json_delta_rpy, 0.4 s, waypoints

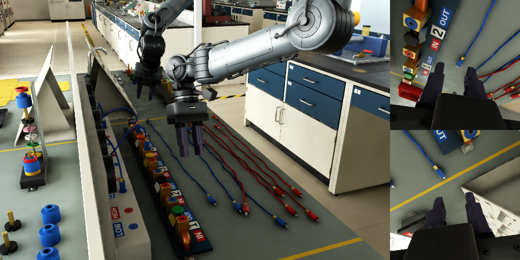R 315 -392 115, 9 -44 -90, 96 -21 20, 32. L 289 75 100, 3 41 -91, -96 -23 -13, 32. Base. Camera 535 837 493, -29 -87 -39, -95 32 0

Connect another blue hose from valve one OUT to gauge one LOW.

{"right": {"position": {"x": -13.8, "y": -16.2, "z": -50.6}, "rotation": {"roll": -17.5, "pitch": 14.1, "yaw": 11.3}}, "left": {"position": {"x": -23.1, "y": 66.1, "z": -36.4}, "rotation": {"roll": 18.8, "pitch": 11.0, "yaw": -7.0}}, "base": {"forward": 0.1, "left": 0.0, "turn_left": 0.0}}
